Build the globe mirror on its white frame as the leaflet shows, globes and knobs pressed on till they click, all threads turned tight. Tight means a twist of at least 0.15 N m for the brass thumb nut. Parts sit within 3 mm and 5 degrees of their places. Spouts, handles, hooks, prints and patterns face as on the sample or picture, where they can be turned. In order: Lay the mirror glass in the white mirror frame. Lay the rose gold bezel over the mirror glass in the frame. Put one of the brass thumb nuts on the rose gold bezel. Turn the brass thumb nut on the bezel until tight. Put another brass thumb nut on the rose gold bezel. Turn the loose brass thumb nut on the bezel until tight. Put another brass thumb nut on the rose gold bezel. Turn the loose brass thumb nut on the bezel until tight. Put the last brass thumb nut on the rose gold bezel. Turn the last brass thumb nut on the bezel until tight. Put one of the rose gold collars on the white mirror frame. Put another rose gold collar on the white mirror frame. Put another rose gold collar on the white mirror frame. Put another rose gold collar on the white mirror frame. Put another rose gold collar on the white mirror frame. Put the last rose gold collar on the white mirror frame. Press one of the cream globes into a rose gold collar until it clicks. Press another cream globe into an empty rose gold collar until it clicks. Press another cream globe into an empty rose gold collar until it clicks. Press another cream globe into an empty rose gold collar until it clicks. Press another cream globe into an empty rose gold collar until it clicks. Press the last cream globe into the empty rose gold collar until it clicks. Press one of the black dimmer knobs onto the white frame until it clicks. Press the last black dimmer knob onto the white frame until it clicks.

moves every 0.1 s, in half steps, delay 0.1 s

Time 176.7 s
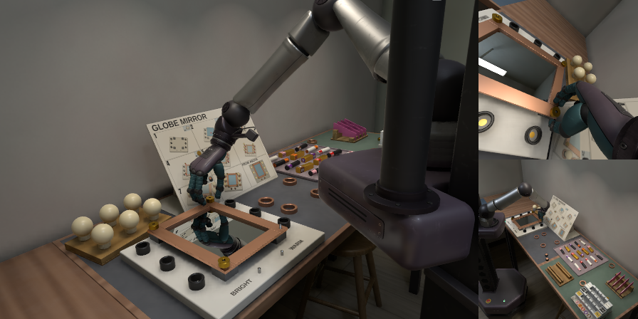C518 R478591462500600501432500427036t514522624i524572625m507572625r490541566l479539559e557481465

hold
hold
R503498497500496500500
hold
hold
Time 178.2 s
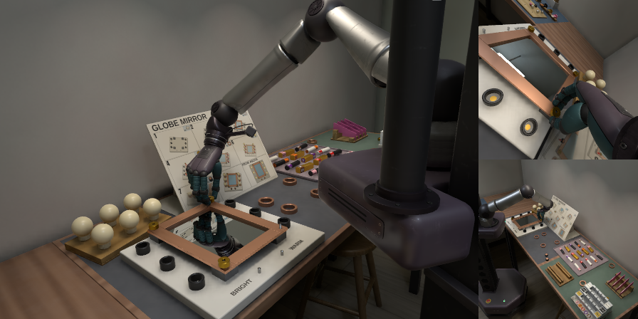C518 R478592461500600500443500418020t515528624i524564625m507561626r490541566l479539559e555484466

R504498501500578500500t502519494i499488497m499492496l501500497
R504498499500584500500i499493498r500500497l501500497
R502498499500584500500t504518495i498493498m500491496r500500497l501500498
R502498499500582500500i498493498l500500498
R502498499502580500500t506517495r500500497l500500498
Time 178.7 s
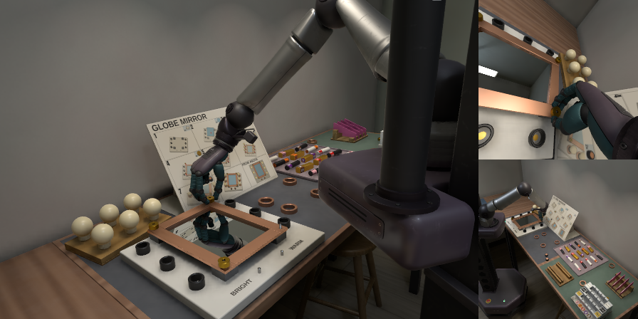C518 R478592462500600499406500467015t512531624i524560625m506561625r490540561l479539555e561476463

R502498499502578500500l500500498
R502498499502576500500t507517495r500501497l500501498
R504498499500576500500
R504498499500576500500
R504498499500576500500t508518494r500501498l500501499e459474465
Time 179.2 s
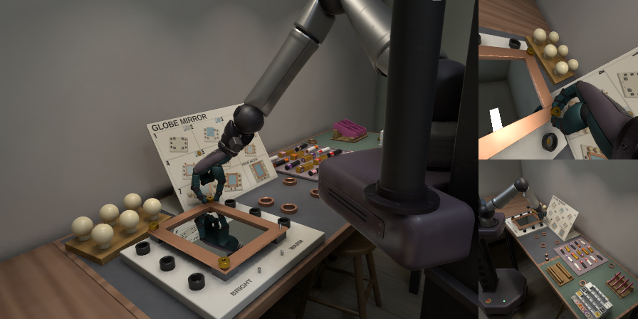C518 R478592462500600499401500516015t513531624i524560625m506561625r490541558l479540553e558469458

R502498499502576500500
R502498499502578499500e446482459
R502498499502578499500i498492497m499490496r499501499l500501499
R502498499500578498500
R504498501500576498500
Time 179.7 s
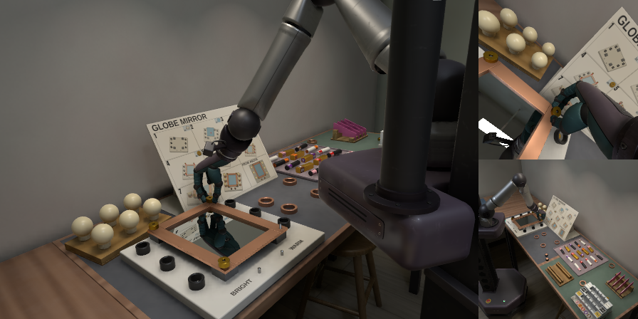C518 R477592461500600500428500569015t513531624i524560625m506563625r490543556l478542551e548466450

R506498501500574500500
R504498501500572500500
R504498499502568499500
R504498499500548498500
hold
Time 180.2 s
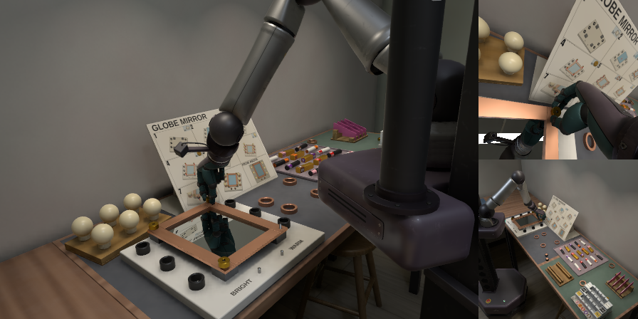C518 R478592462500600500463500593015t514531624i524561625m506561625r490543556l478542551e539466444

R504500499500510500500
hold
Rt507517495
hold
R502498499500510500500
R502498499500526500500
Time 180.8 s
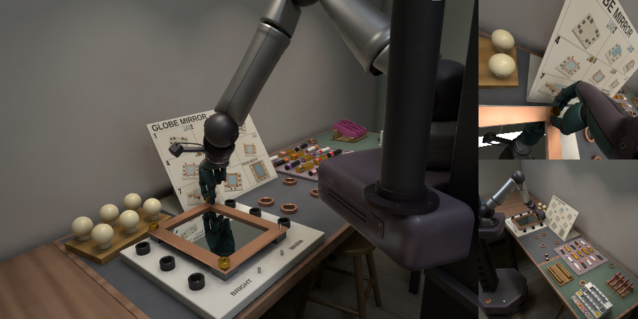C518 R478592462500600500468500595015t514531624i524561625m506561625r490543556l478542551e538467444

R502500499500542500500
R502500499500550500500
R504500499500554500500
R505498497500556500500
R503498497500558500500
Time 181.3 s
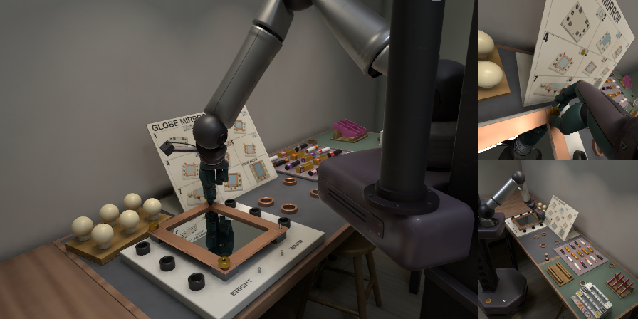C518 R478592462500600500502500600015t515530624i524561625m506560625r490543556l478542551e533470443

R500498498500558498500t507518494i498491497m500493497
R500500498500550498500
R499498498
hold
hold
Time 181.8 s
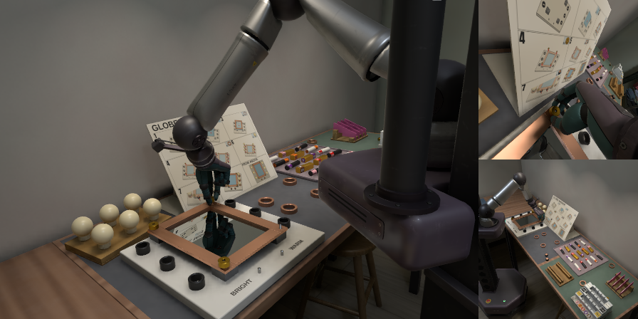C518 R478592462501600500530499595015t513531624i524562625m506559624r490543556l478542551e529474442

R500498498500502502500
hold
Rt510518495i498489497m500494498
Rt508513496i498492497m500495498
Rt502504499i499497499m500498499
R500498500t498499500i500501500m500501500
Rt498497500i500503500m500503500
R502496500500494500500t499495500i500505500m500504500
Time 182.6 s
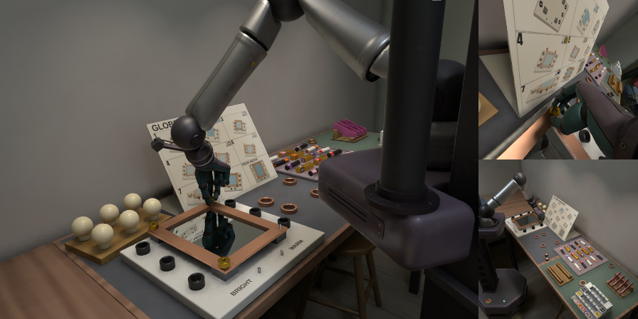C518 R478592462500600500531500595018t513529624i524563625m506561625r490543556l478542551e529474442

R502498500500468500500t501491500i500509500m500511500r500500503l501498504
R502498499500436500500t502494500i500507500m500512500r500499504l500499503
R504498499500414500500m500506500r500498507l501498505
R505496497500406500500r500499504l500500503
R505498497500406500500r500501503l500500503
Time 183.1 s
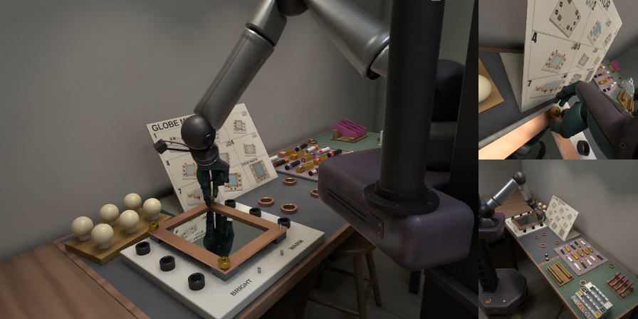C518 R477592462500600500497500600036t515522624i524572625m506573625r490541562l478540556e535469443

R503498497500406500500r500500502l500500502
R503498497500408500500r500500502
R503498497500406502500l501500501
R505498497500406502500r500500501l501500501e564498541
R504498499500404500500r500499501
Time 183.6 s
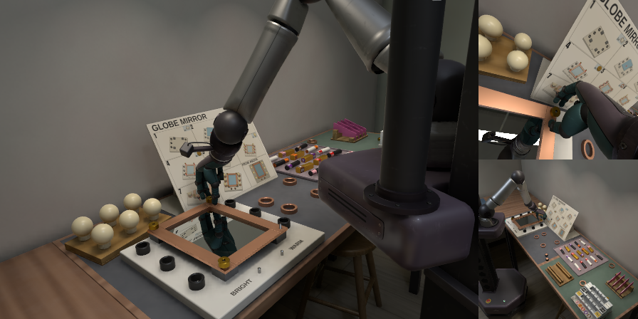C518 R478591462500600500430500571036t515521624i524572625m506572625r490541565l479540559e546465447

R504498499500402500500
R502498500500402502500r500499501l500499501
R502498500500402502500
R502498500500402502500
R502498500500402502500e538542545
